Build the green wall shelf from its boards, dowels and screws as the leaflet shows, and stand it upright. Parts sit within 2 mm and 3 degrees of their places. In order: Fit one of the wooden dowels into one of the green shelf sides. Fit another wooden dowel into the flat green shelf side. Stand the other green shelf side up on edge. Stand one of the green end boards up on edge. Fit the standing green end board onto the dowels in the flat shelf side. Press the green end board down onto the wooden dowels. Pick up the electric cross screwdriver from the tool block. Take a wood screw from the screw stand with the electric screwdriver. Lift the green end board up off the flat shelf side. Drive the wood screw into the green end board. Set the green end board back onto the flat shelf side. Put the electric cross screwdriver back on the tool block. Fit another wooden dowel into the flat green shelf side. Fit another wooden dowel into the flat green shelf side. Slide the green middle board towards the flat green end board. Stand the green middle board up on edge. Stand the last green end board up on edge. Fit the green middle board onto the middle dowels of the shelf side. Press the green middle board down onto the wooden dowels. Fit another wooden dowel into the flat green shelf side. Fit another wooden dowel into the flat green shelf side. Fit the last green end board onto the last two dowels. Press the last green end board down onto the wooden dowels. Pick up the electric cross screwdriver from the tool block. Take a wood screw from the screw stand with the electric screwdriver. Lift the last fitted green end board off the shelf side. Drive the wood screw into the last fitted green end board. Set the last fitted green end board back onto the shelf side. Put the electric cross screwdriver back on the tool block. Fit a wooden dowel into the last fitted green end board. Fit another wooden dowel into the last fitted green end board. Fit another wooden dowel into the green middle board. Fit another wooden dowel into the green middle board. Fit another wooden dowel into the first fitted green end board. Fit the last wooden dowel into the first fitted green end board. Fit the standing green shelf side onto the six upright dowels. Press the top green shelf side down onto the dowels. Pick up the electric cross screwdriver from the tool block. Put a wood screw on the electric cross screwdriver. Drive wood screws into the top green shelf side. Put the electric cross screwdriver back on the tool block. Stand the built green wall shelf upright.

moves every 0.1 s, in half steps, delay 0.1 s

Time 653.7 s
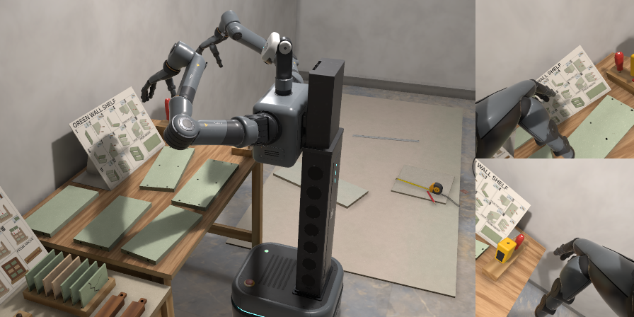C529 R468689812500600499407500537096t517487622i529606624m506607625r482607621e559695831 L429688712500600500592500461096t517513622i529394623m506393625r482393621e454679618

hold
B496500496
B485500485
B471501470
R512494500 L510494500 B459502456
B449503446
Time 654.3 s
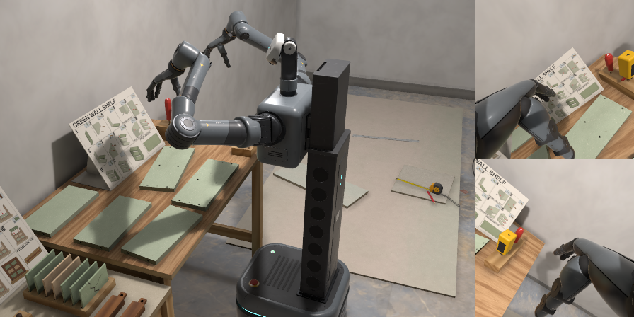C529 R487689814501600499410501545096t517487622i529606623m506607625r482607621e579695825 L440689717501600500589499454096t517513622i529394623m506393625r482393621e458679622

R508498499 B442503442
R502500498 L502500500 B439503440
B441503442
B446503446
B455502455
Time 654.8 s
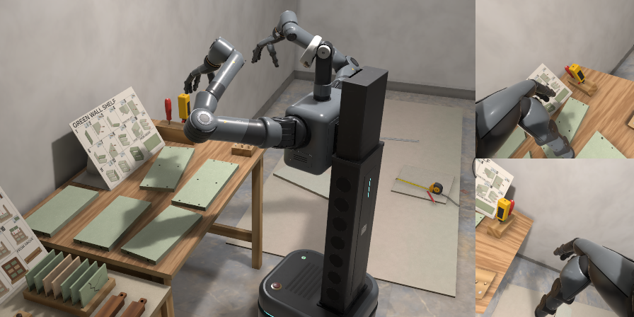C529 R543689811500600499422500563096t517487622i529606623m506607625r482607621e634696802 L475688727500600500576500436096t517513622i529394623m506393625r482393621e471679631

L496502499 B467501468
B480501482
R490502502
L492504501
hold
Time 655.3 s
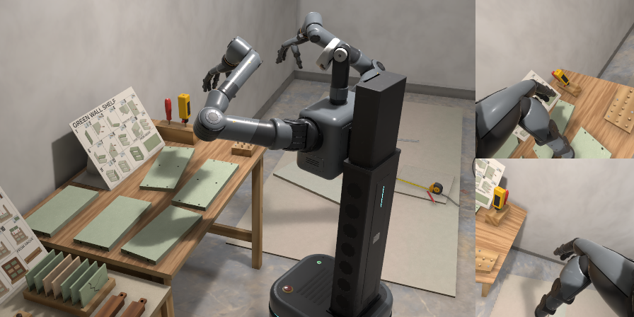C529 R558689807500600499427500568096t517487622i529606623m506607625r482607621e649695792 L485688728500600500572500431096t517513622i529394623m506393625r482393621e475679631

hold
hold
hold
hold
hold
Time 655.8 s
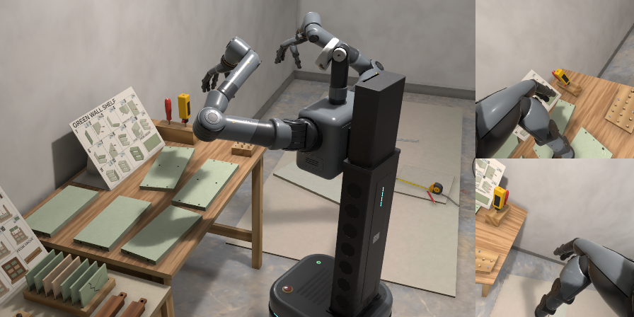C529 R558689808500600499427500568096t517487622i529606623m506607625r482607621e648695793 L485688728500600500572500431096t517513622i529394623m506393625r482393621e475679631

hold
hold
hold
Rm500487500r500495501
Rm500461491r502473499
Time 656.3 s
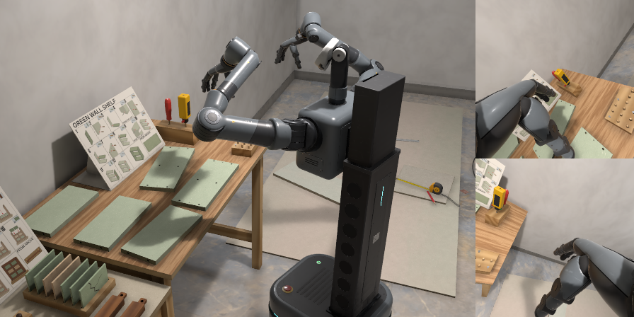C529 R558689808500600499427500568096t517487622i529606623m506605625r482606621e649695793 L485688728500600500572500431096t517513622i529394623m506393625r482393621e475679631

Ri500499500m500443469r505441478
Rm500452455r504441453
Rm500475460r502463448
hold
Rr500501489
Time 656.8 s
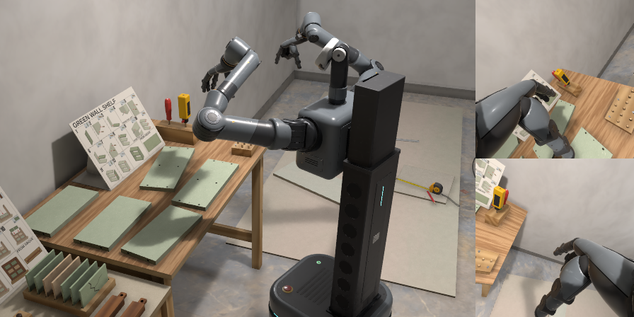C529 R558689808500600499427500568071t517487622i529605624m506544577r487540570e649695793 L485688728500600500572500431096t517513622i529394623m506393625r482393621e475679631

Rr500500497
R496502495500498500500t500504501i499491501
R490510485500490500500t500510502i499485502
R480518471500482500500t500511502i499484498r500500499
R468526459500474500500t500512500i499487492
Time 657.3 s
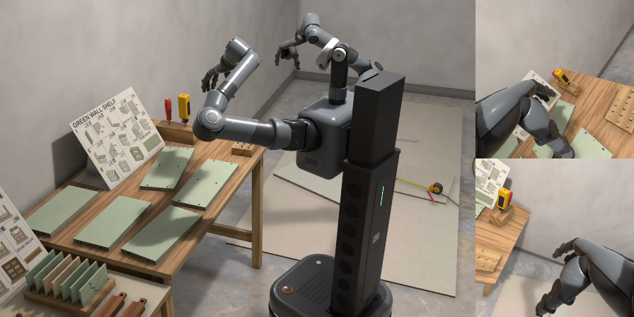C529 R555691804500600499422500563055t517495624i528591625m506544575r487540567e648697793 L485688728500600500572500431096t517513622i529394623m506393625r482393621e475679631

R462532448500470500500t500511496i499488486
R458536444500466500500t500510491i499490487
R457538442500464500500t500512485i499490492
R456538440500462500500t500510487i499490497
R456538440500464500500t500510492i499490499
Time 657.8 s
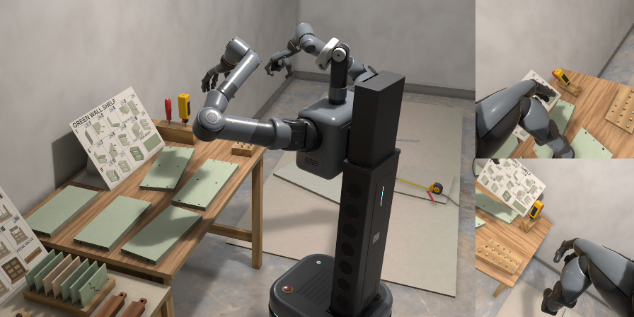C529 R544701790501600500406501535028t517514611i526573609m506544575r487540567e641703796 L485688728500600500572500431096t517513622i529394623m506393625r482393621e475679631

R456538440498464501500t500510497i499495500
R456538440499464503500t500511499i499495500
R457540442501464502500t500510500i500496500
R456540440500464500500t500498500i500498499m500500499
R456540440498466501500t500495500i500499500
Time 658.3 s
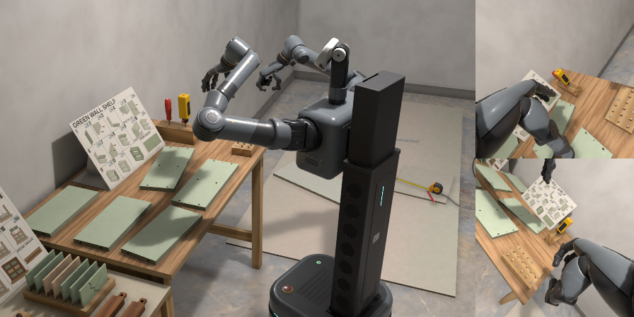C529 R532711774500600500400500502011t517527608i526564609m506544575r487540567e629710797 L485688728500600500572500431096t517513622i529394623m506393625r482393621e475679632

R455544441498470501500t500500499i500499500
R455550441500478500500t500503500
R456558440500488500500t500504500
R457568442t500504500
R461578447501498502500t501503499i500496499r500500499
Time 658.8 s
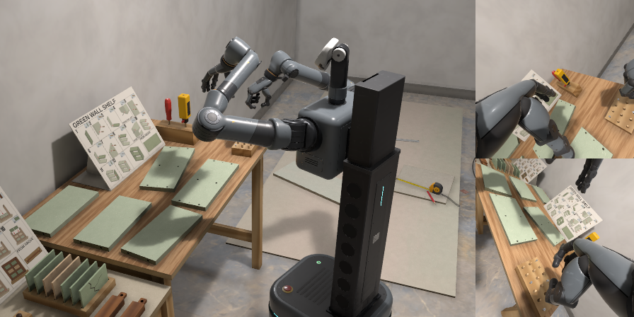C529 R519726758501600500401501485010t517527608i525563609m506544574r487540567e617717797 L485688728500600500572500431096t517513622i529394623m506393625r482393621e475679632

R469588456t500501500i500499500r500499500
R477592468i500499500r500499500
R482590477t499501501i500502501r500500501
R486582482t500501500
R490564485i500501500
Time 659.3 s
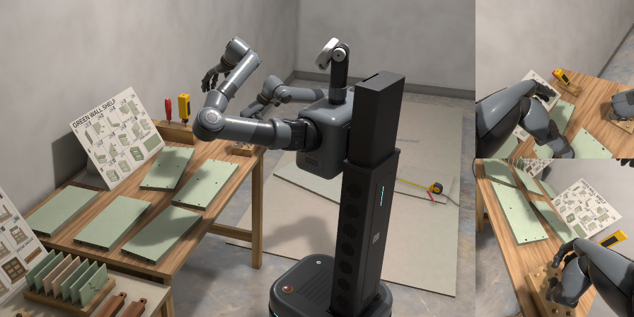C529 R513749749500600500401500484008t517529608i525563609m506544574r487540567e613728793 L485688728500600500572500431096t517513622i529394623m506393625r482393621e475679631

R494542490
R498520494
R499506498
hold
hold
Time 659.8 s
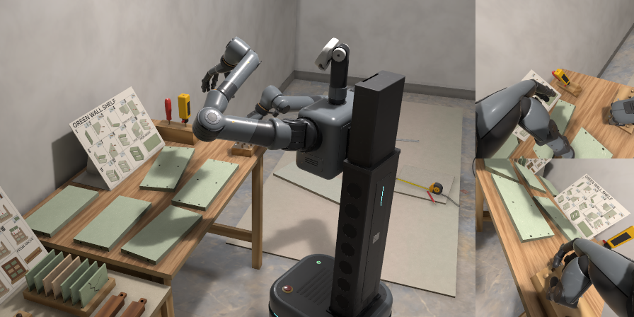C529 R512755747500600500401500484007t517529608i525563609m506544574r487540567e613731791 L485688728500600500572500431096t517513622i529394623m506393625r482393621e475679631

hold
R501512497
R500522494500498500500
R500526494
R501524497500498500500
R502520499
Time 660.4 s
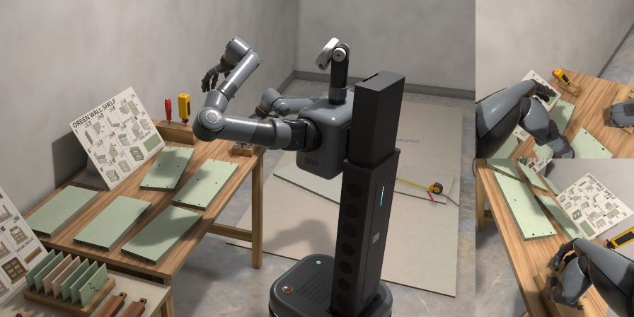C529 R511759746500600500401500483007t517529608i525563609m506544574r487540567e614733790 L485688728500600500572500431096t517513622i529394623m506393625r482393621e475679631

R500514500
R500512500
R500510500
R500506500
hold
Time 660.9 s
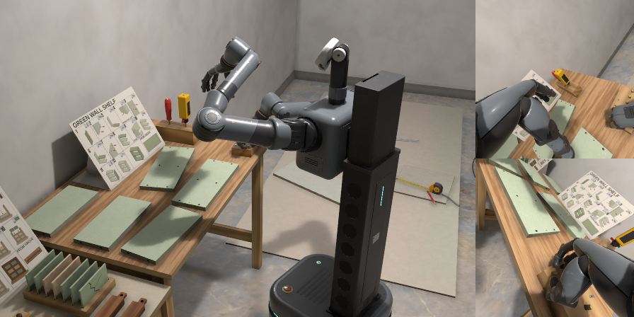C529 R512763746500600500402500483007t517529608i525563609m506544574r487540567e615734790 L485688728500600500572500431096t517513622i529394623m506393625r482393621e475679631

hold
R500502500
R500504500
hold
hold
R500500500
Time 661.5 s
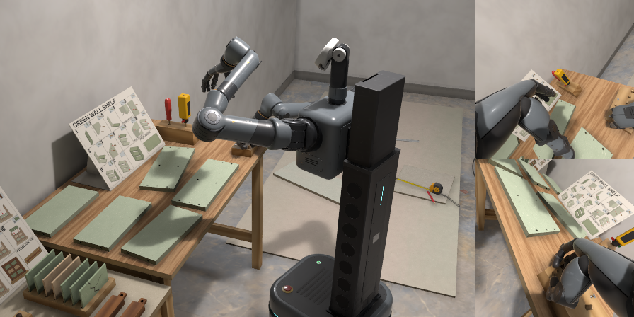C529 R511763746500600500402500483007t517529607i525563609m506544574r487540567e615734790 L485688728500600500572500431096t517513622i529394623m506393625r482393621e475679631

R500496500
R498496501
R496498501
hold
R498502501
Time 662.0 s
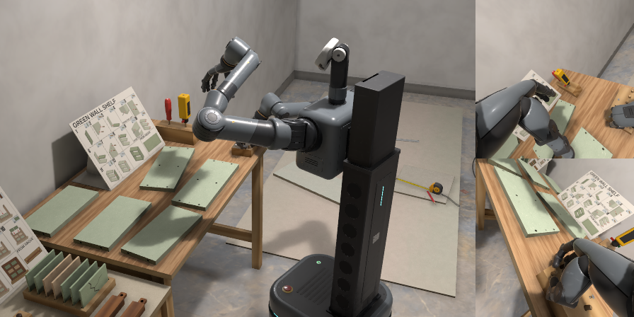C529 R511763747500600500402500483007t517529607i525563609m506544574r487540567e614734790 L485688728500600500572500431096t517513622i529394623m506393625r482393621e475679631

Rt500502500i500497500
Rt500504500i500495500
Rt500504500
Rt500503500i500495500
Rt500503500i500495500
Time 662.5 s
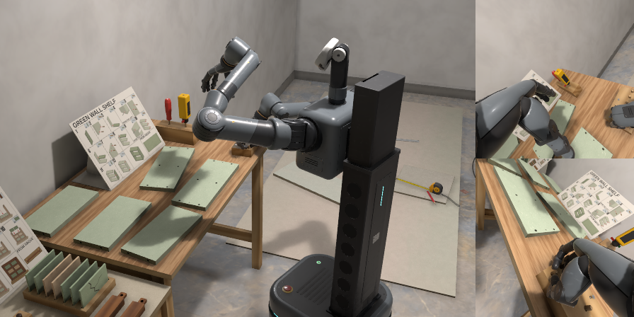C529 R511763747500600500402500483001t517533607i525558609m506544574r487540567e614734790 L485688728500600500572500431096t517513622i529394623m506393625r482393621e475679631

Ri500495500
Rt500503500i500495500
Rt500500499i500499499r500500499
Rt501504498i500496497m500500498r500500497
Rt501508496i499494495m500500497
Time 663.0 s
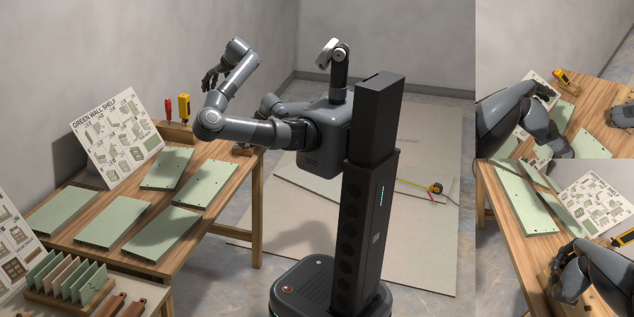C529 R511763747500600500402500483000t517534607i525554609m506544574r487540566e614734790 L485688728500600500572500431096t517513622i529394623m506393625r482393621e475679631

Ri499493495m500500497r500500497
Rt501509497i499492496m500500497r500500497
Rm500500497r500500497
Rm500500497r500500497
Rm500500497r500500497
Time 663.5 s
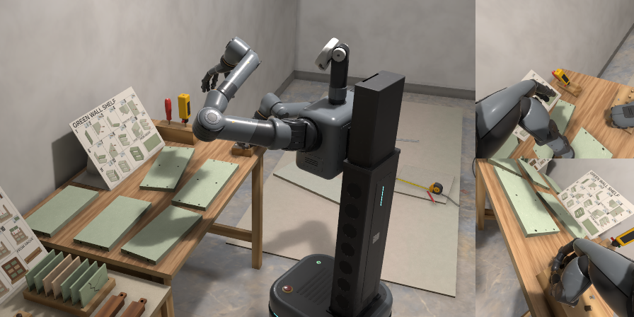C529 R511763747500600500402500483000t516536607i525554609m506544569r487540561e614734790 L485688728500600500572500431096t517513622i529394623m506393625r482393621e475679631

Rt503508496m500500497
Ri499491495m500500497r500501497
hold
Rm500500497r500501498
hold
